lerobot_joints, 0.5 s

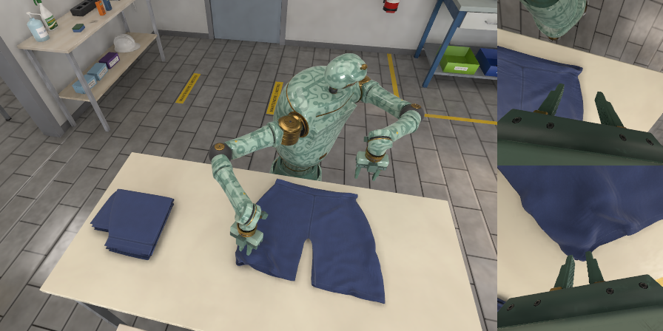R joints 98 108 -83 95 -127 102 -152, 335 -667 77, 5 -14 -99, 95 31 1, 22. L joints 112 -7 -80 84 139 -126 85, 440 -106 156, 1 1 -100, 78 62 1, 59. Torso joints 195. Base. Camera 734 -952 1106, -52 41 -75, 64 77 -3
{"right_j1.pos": 98.1, "right_j2.pos": 107.8, "right_j3.pos": -83.3, "right_j4.pos": 95.2, "right_j5.pos": -126.8, "right_j6.pos": 102.4, "right_j7.pos": -151.8, "right_grip.pos": 20, "left_j1.pos": 111.7, "left_j2.pos": -7.0, "left_j3.pos": -79.7, "left_j4.pos": 83.8, "left_j5.pos": 139.2, "left_j6.pos": -125.7, "left_j7.pos": 84.5, "left_grip.pos": 54, "t1.pos": 194.9, "forward.pos": 0.0, "left.pos": 0.0, "turn_left.pos": 0.0}

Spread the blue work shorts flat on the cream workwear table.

{"right_j1.pos": 99.9, "right_j2.pos": 101.7, "right_j3.pos": -93.6, "right_j4.pos": 80.8, "right_j5.pos": -117.1, "right_j6.pos": 97.3, "right_j7.pos": -154.7, "right_grip.pos": 17, "left_j1.pos": 111.9, "left_j2.pos": -7.0, "left_j3.pos": -79.6, "left_j4.pos": 83.9, "left_j5.pos": 139.5, "left_j6.pos": -125.7, "left_j7.pos": 84.6, "left_grip.pos": 54, "t1.pos": 193.8, "forward.pos": 0.0, "left.pos": 0.0, "turn_left.pos": 0.0}
